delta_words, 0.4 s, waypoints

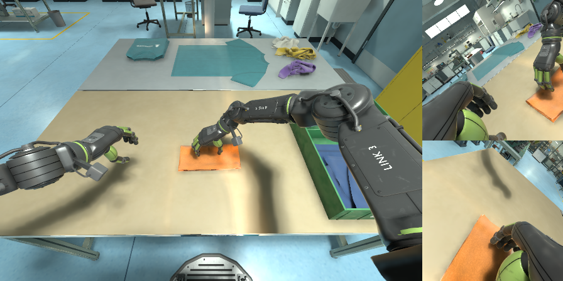R -9 583 424, 0 100 -1, -100 0 -3, 70, tips 15 4 124, 21 89 126, 4 89 125, -13 89 122, -27 92 108. L -245 429 321, 17 94 30, -24 34 -91, 40, tips 15 -19 124, 21 -74 125, 4 -75 125, -13 -75 122, -28 -77 109. Base. Head 0 50. Camera 1438, 0 77 64, 100 0 0

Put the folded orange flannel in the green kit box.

R left 2 down 32 near 4 tipaway 0 open 1t500500500i500500500m500500500r500500500l500500500 L right 0 open 1t500499500i500500500m500500500r500500500l500500500 B500500500 E500500
